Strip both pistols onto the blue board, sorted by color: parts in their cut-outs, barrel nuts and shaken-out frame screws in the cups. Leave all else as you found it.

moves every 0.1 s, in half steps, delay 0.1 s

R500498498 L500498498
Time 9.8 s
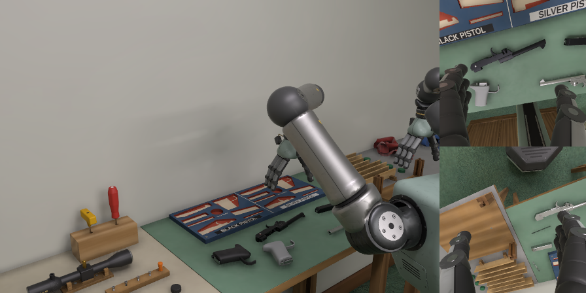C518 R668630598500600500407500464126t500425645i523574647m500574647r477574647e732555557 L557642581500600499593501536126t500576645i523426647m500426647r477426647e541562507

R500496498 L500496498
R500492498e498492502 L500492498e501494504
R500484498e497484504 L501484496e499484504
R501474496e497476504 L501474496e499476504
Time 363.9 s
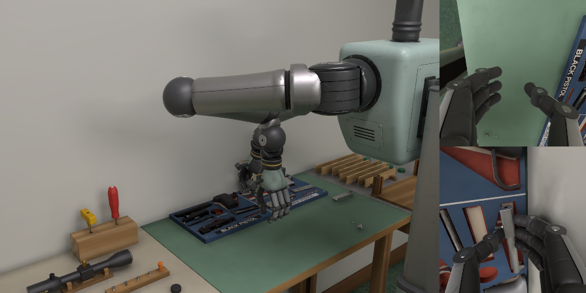C518 R528675647482595523441470575013t500480645i523510646m500511646r477509647e608574627 L537651544500600500438500579034t500527645i523475647m500476647r477475647e479556509

R502500502500504500500
R502500502500504502500
R502498500500504502500
hold
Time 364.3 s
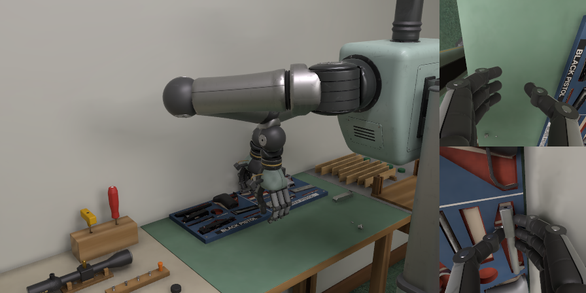C518 R527676648482595524444470577013t500480645i523510646m500511646r477509647e608575626 L537651544500600500438500579034t500527645i523475647m500476647r477475647e479556509

hold
R502500498t500509497i500495498m500496499r500497499
Rt500503499i500498499m500499499r500499499
R504498499t500499500i500501500m500501500r500501500
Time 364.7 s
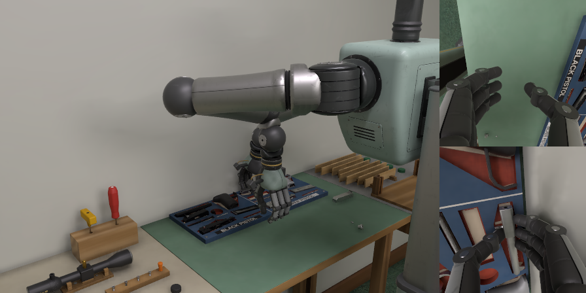C518 R527676648482595524444470578014t500480645i523510646m500511646r477509647e608575626 L537651544500600500438500579034t500527645i523475647m500476647r477475647e479556509

hold
Rt500498500m500501500r500501500
Ri500500499r500501500
Rt500496500i500502500m500503500r500503500
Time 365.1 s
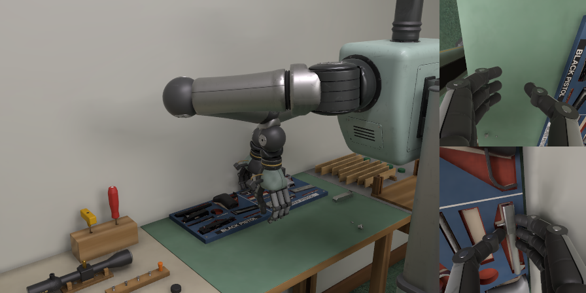C518 R527676648482595524444470578015t500480645i523511646m500513646r477510647e608575626 L537651544500600500438500579034t500527645i523475647m500476647r477475647e479556509

Rt500495500i500503500
R502498500t500494500m500502500
Rt500494501
Rt500494501
hold
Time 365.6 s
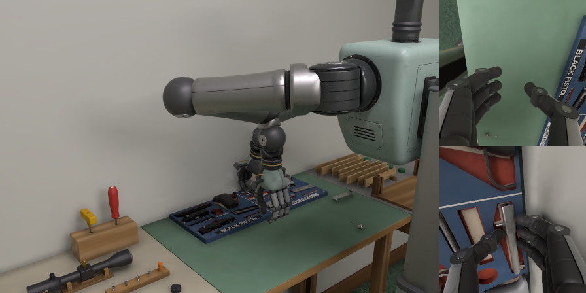C518 R527676648482595524444470578020t500478644i523514646m500515646r477513647e608575626 L537651544500600500438500579034t500527645i523475647m500476647r477475647e479556509

R504498497
Rt500494502
R504498497
R507496495t500494502
R507496495
R506494497t500494502
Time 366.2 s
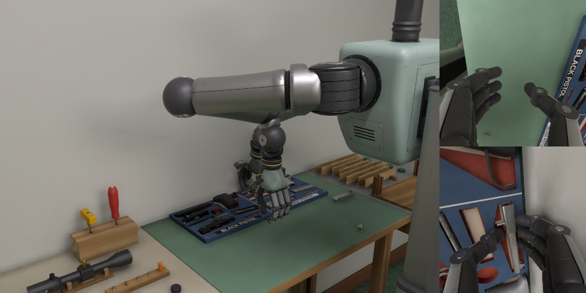C518 R527675648482595524444470577021t500477645i523514646m500515646r477513647e608575627 L537651544500600500438500579034t500527645i523475647m500476647r477475647e479556509

R506490497
R506488499
R504484497t500502499i500503500m500502500r500502500
R509470493t500505498r500505499
